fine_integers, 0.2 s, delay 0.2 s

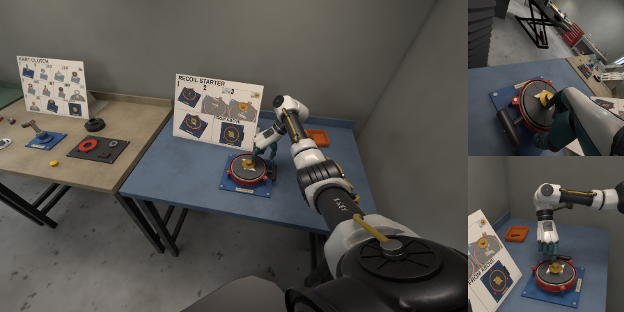R 508 -415 83, 1 0 -100, 24 97 1, 37, tips 15 11 124, 14 83 125, 6 43 74, -10 40 66, -22 39 60. Base. Camera 63 -43 690, 61 -33 -72, -47 -88 0
50786,-41513,8270,3824,31089,82,3713,1541,1089,12437,1364,8267,12526,634,4338,7392,-962,4013,6631,-2172,3899,5962,0,0,0

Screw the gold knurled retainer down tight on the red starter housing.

49093,-38231,7873,3861,31191,-15,3448,1538,1055,12437,1555,7746,12586,635,4347,7381,-967,4015,6553,-2158,3892,5961,-17,-9,0
